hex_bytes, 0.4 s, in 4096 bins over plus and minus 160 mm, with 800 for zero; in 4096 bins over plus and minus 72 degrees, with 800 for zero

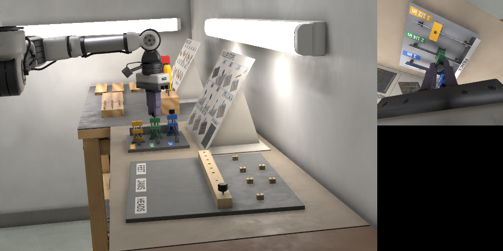R -122 304 1665, 0 100 0, -68 0 73, 17. Base. Camera 404, -1 21 98, 100 5 0

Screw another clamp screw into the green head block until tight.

8008057FE8037FD804CC8800800800
